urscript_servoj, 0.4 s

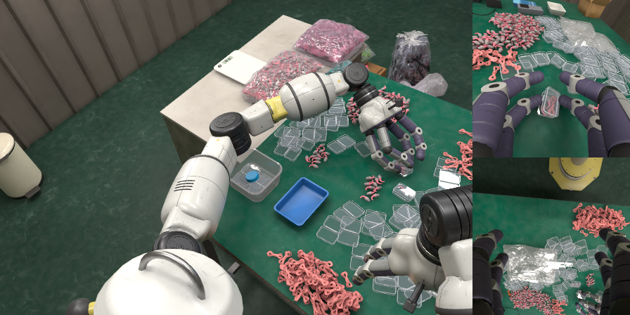R joints 104 -6 -65 79 99 -115 -44, 549 158 279, 0 0 -100, -70 72 0, 202, tips 29 -117 235, 29 116 235, -29 116 235, -29 -116 235. L joints 61 68 -50 63 -48 82 -156, 788 664 55, 32 -79 -52, -86 -47 19, 31, tips 29 29 234, 29 -28 234, -29 -31 234, -29 30 234. Torso joints 414. Camera 245 -128 1197, -1 64 -77, 98 -15 -14
servoj([1.8238, -0.1109, -1.1348, 1.3719, 1.7318, -2.0096, -0.7720]) # right
rq_move(0) # right
set_thumb([0.029, -0.117, 0.235]) # right
set_index([0.029, 0.116, 0.235]) # right
set_middle([-0.029, 0.116, 0.235]) # right
set_ring([-0.029, -0.116, 0.235]) # right
servoj([1.0683, 1.1935, -0.8718, 1.1075, -0.8292, 1.4342, -2.7213]) # left
rq_move(216) # left
set_thumb([0.029, 0.029, 0.234]) # left
set_index([0.029, -0.028, 0.234]) # left
set_middle([-0.029, -0.031, 0.234]) # left
set_ring([-0.029, 0.030, 0.234]) # left
set_torso([0.414])

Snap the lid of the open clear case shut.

servoj([1.0826, 1.1852, -0.8781, 1.0957, -0.8419, 1.4480, -2.7069]) # left
rq_move(202) # left
set_thumb([0.029, 0.034, 0.234]) # left
set_index([0.029, -0.034, 0.234]) # left
set_middle([-0.029, -0.034, 0.235]) # left
set_ring([-0.029, 0.034, 0.234]) # left
